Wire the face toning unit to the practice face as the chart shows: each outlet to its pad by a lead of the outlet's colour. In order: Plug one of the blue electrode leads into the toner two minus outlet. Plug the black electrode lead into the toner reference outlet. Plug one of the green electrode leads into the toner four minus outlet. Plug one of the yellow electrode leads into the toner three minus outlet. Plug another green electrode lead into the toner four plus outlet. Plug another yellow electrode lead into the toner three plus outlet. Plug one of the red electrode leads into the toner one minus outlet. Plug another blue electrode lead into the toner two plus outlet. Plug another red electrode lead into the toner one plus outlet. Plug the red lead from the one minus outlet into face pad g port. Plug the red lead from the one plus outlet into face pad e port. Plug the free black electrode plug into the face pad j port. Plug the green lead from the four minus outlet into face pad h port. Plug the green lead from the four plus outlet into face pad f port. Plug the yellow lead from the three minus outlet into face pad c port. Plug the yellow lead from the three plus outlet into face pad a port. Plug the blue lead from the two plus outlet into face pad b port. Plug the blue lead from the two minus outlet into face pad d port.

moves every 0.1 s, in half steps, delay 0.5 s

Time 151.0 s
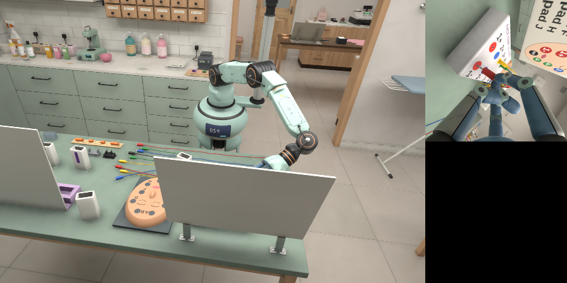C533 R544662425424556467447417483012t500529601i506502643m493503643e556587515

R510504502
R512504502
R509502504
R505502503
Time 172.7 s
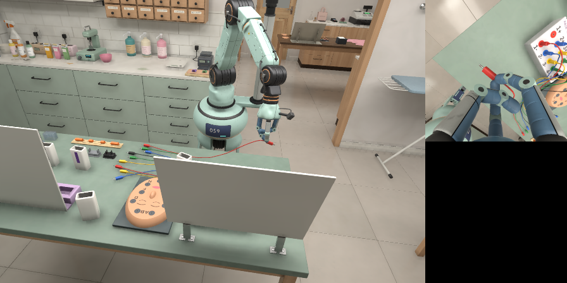C533 R562639468498597478405491470012t500529602i506503642m493501643e533534552

R473558403482480547500
R475572413482480547500
R478578428483482542500
R483570452488486530500
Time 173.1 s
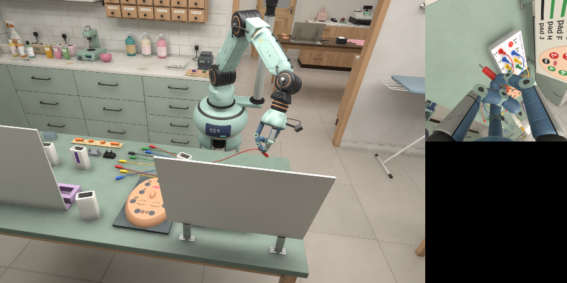C533 R554636443470588464420456460012t500529602i506503642m493501643e540545538

R488556471492490519500
R493540486496494509500
R495526493497498505500
R497516495
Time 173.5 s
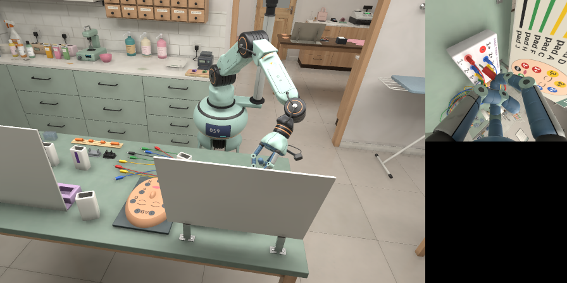C533 R547646422449569448446428457012t500529602i506503642m493501643e547562524

R498512498
R498506500
hold
hold
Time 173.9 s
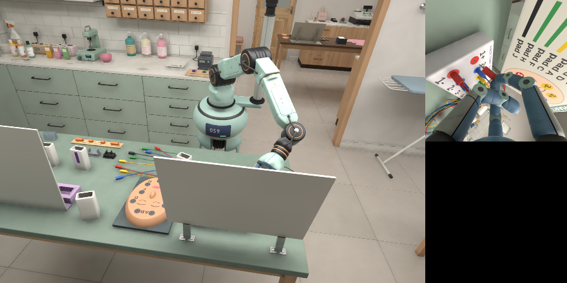C533 R544658414443557441461418459012t500529602i506503642m493501643e550574518

hold
R492510500502500500500
R484520499504500503500
R482520498
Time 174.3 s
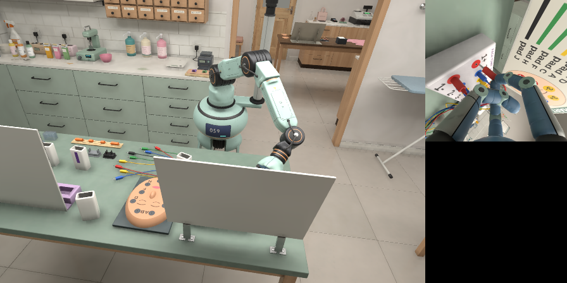C533 R544660413442556440462417460012t500529602i506503642m493501643e550577517

R486514497
R492508498
R496506499
R502506502
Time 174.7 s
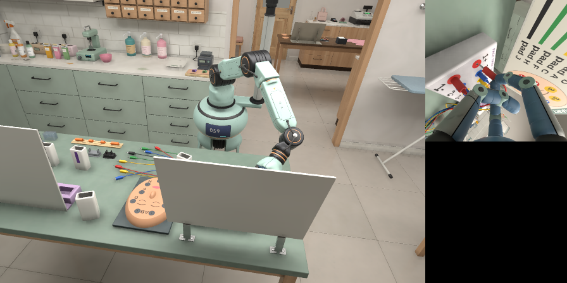C533 R543662413442556441462417459012t500529602i506503642m493501643e550577516

R507504506
R511502506
R509502506
R505502503
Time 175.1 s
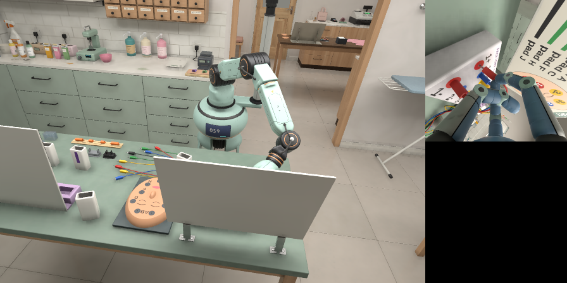C533 R540664413442556441463417458012t500529602i507503642m493502643e549579515

hold
R502502500
hold
R502504500
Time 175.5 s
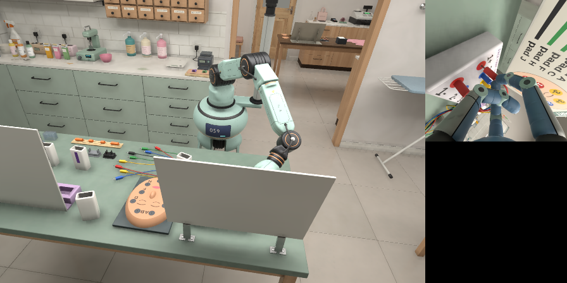C533 R542664414442556441463417458013t500529602i507504643m494503643e549579515

R502508500
R504514503
R505520503
R505524503
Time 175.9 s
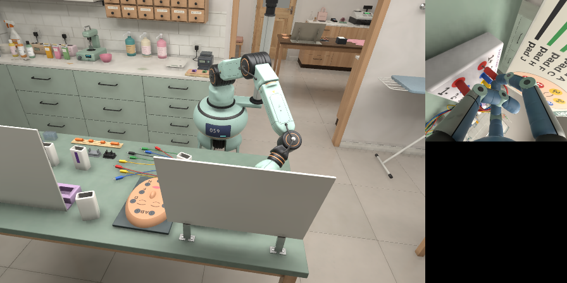C533 R542665414442556441463417458013t500529602i507504643m493503643e549578516

R507524504t500500499
R508524502m511493493
R498522498t500500501i489491492m511490492
R491512496
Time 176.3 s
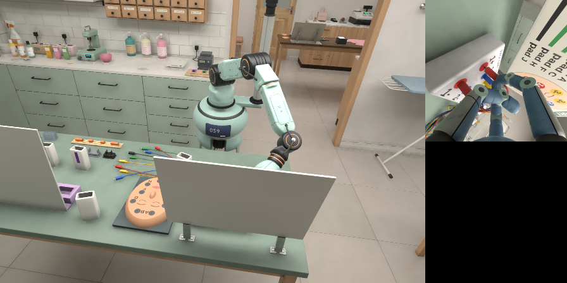C533 R542666414442556441463417458014t500529602i507506643m493504643e550579515

R493498494
R495488493i489492493m511491493
R499490496i489495494m511494494
R500494498
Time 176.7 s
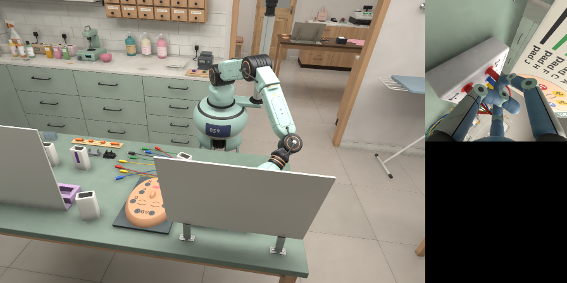C533 R543668415441555441463417459018t500529601i507510643m493509644e551581515

hold
hold
Rt500499499i508504501m493504501
Ri509505499m491506499
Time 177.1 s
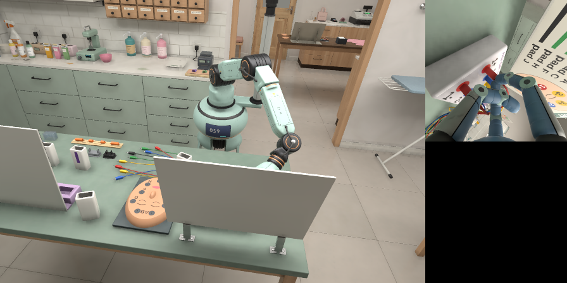C533 R542667414442556441463417458012t500529603i507503642m493501643e550580515

Ri509505499
Ri509505501m490507501
Rt500500501i503503504m496504504
Ri500501504m500502504
Ri498500503
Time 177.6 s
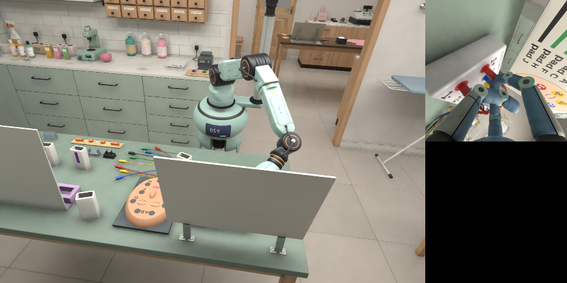C533 R542667414442556441463417458012t500529603i507502642m493501643e550580515

Rt500500499i498500502
Rt500500498m502500500
Ri499500501
hold
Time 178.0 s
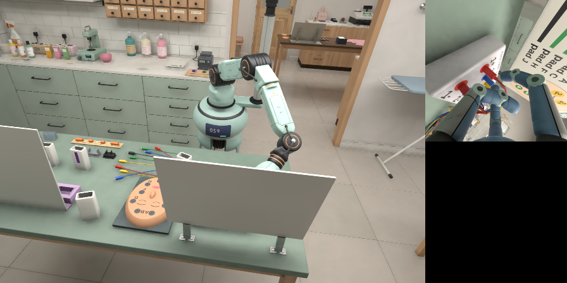C533 R542666414442556441463417458028t500528602i517508643m482508644e550580515

hold
R506480511504496501500t500500501
R512458523510492502500
R511442535521484506500
R505440544535474509500t500500501
R496444550541470510500
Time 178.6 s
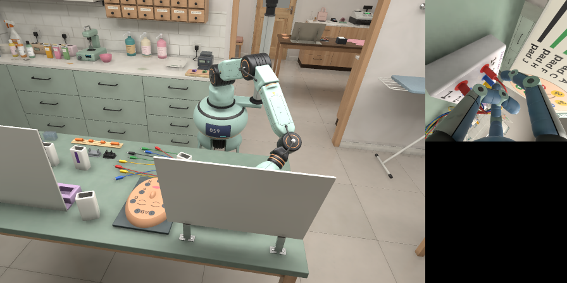C533 R542666414442556441463417458026t500528601i515509647m485509646e550580515

R485448554543468511500
R478458557543468511500
R474462558545468509500
R470468559545468511500
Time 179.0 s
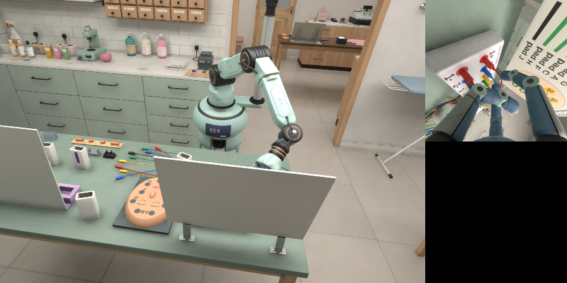C533 R544659419444559442468420449026t500528602i515509647m485509646e549571519

R466472558545468511500
R464478558545470511500
R461482559545470511500
R461484559545468511500
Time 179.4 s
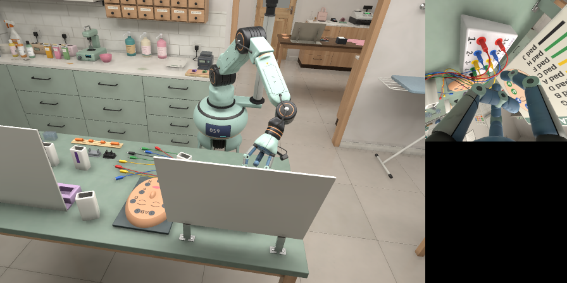C533 R542648430453572449490438422026t500528602i515509647m485509646e543555529

R461486559545468511500
R459488559545468511500
R459490559545468511500
R459492559545468511500
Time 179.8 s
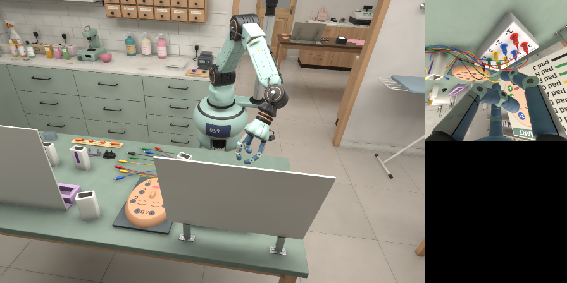C533 R535642443457582463514466407026t500528603i515509647m485509646e536545537

R460494557545468511500
R460496557545468511500
R457498559544468513500
R459498559542470513500
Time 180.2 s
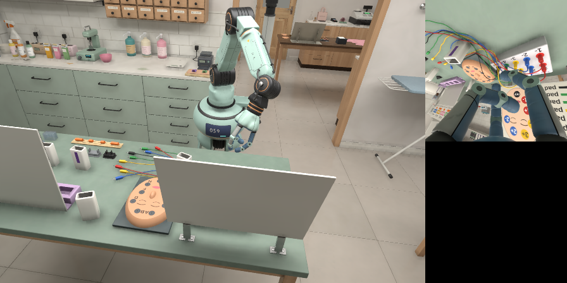C533 R527639457457588479539497408026t500528603i515509647m485509646e532540542

R459500559545470511500
R460502557543468511500
R459506559542468513500
R464506554533476511500
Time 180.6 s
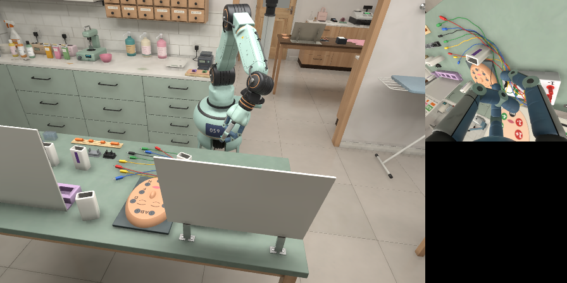C533 R518638470453588497560529425026t500528603i515509647m485509646e529538545

R470506545523482507500
R479506532514490503500
R486506520508496502500
R492504511
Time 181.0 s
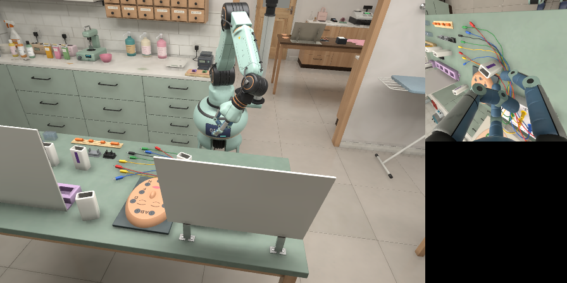C533 R509637483445583512571554455025t500528603i515509647m485509646e527537546

R494502507
hold
hold
hold
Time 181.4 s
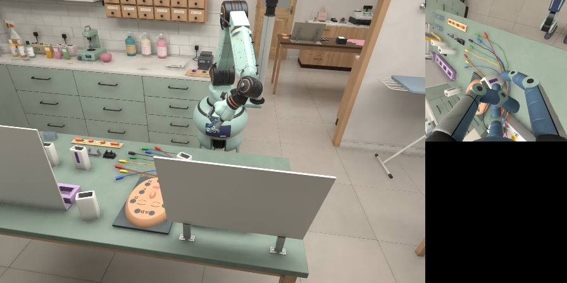C533 R503639494439577518573564476026t500528603i515509647m485509646e526536548

B500499500
B501496500
B501493500
B502489500
